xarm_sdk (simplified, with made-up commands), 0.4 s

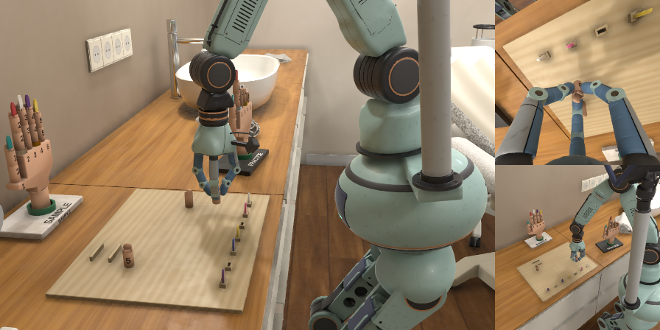R 334 171 56, 0 0 -100, 80 60 0, 12, tips 0 -14 146, 12 8 146, -12 7 146. Base. Camera 150 1108 482, 12 -93 -36, -99 -12 -1
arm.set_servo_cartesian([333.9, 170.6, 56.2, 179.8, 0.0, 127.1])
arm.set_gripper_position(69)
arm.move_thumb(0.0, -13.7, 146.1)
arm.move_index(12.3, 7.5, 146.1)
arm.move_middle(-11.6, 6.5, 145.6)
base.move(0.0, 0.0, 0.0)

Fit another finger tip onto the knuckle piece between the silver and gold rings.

arm.set_servo_cartesian([332.3, 109.5, 127.9, 179.7, 0.1, 134.2])
arm.set_gripper_position(3)
arm.move_thumb(0.0, 6.8, 134.1)
arm.move_index(-12.7, -8.5, 127.6)
arm.move_middle(11.5, -6.5, 129.1)
base.move(0.1, 0.0, 0.0)
